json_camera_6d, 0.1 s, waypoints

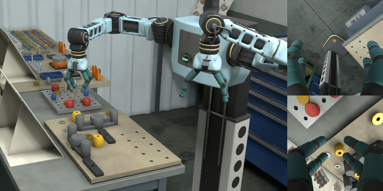R -278 -36 2038, -4 94 34, 98 10 -17, 30, tips 19 -23 131, 19 23 131, -19 23 131, -19 -24 131. L 187 -5 1475, -5 94 35, -97 -12 20, 112, tips 19 66 131, 19 -66 131, -19 -66 131, -19 66 131. Base. Camera 831, 5 -94 -35
{"right": {"position": [-0.278, -0.036, 2.038], "rotation": [0.192, -0.331, 0.924, 0.981, 0.103, -0.167], "gripper": 0.030, "thumb": [0.019, -0.023, 0.131], "index": [0.019, 0.023, 0.131], "middle": [-0.019, 0.023, 0.131], "ring": [-0.019, -0.024, 0.131]}, "left": {"position": [0.187, -0.005, 1.475], "rotation": [-0.228, 0.326, -0.917, -0.972, -0.123, 0.198], "gripper": 0.112, "thumb": [0.019, 0.066, 0.131], "index": [0.019, -0.066, 0.131], "middle": [-0.019, -0.066, 0.131], "ring": [-0.019, 0.066, 0.131]}, "base": [0.000, 0.000, 0.000]}

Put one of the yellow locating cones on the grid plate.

{"right": {"position": [-0.280, 0.028, 1.986], "rotation": [0.273, -0.319, 0.907, 0.961, 0.140, -0.240], "gripper": 0.030, "thumb": [0.019, -0.023, 0.131], "index": [0.019, 0.024, 0.131], "middle": [-0.019, 0.024, 0.131], "ring": [-0.019, -0.023, 0.132]}, "left": {"position": [0.188, -0.005, 1.475], "rotation": [-0.238, 0.330, -0.914, -0.970, -0.121, 0.209], "gripper": 0.112, "thumb": [0.019, 0.066, 0.131], "index": [0.019, -0.066, 0.131], "middle": [-0.019, -0.066, 0.131], "ring": [-0.019, 0.066, 0.131]}, "base": [0.001, 0.000, 0.001]}
